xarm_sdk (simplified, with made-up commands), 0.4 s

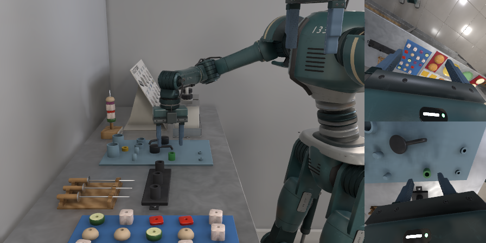R 486 -186 941, 1 0 -100, -99 10 -1, 61. L 351 348 1294, 0 0 -100, 0 100 0, 110. Base. Camera 763 942 1341, -26 -93 -27, -96 27 0
right.set_servo_cartesian([486.2, -185.8, 941.2, -179.6, -0.1, -95.9])
right.set_gripper_position(473)
left.set_servo_cartesian([351.3, 347.8, 1294.0, -179.9, 0.0, -179.9])
left.set_gripper_position(850)
base.move(0.0, 0.0, 0.0)

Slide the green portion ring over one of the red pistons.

right.set_servo_cartesian([482.3, -183.7, 923.3, -179.9, -0.6, -95.3])
right.set_gripper_position(264)
left.set_servo_cartesian([351.2, 347.6, 1294.2, -179.9, 0.0, -179.9])
base.move(0.1, 0.1, 0.0)
